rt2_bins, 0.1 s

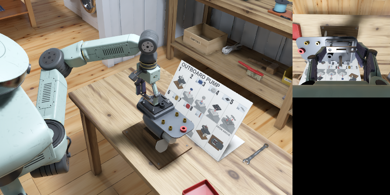R 673 66 283, 0 0 -100, -1 100 0, 84. Base. Camera 112 -639 1008, 48 61 -63, 79 -61 0

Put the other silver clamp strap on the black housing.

0 129 128 124 128 128 128 94 128 128 128
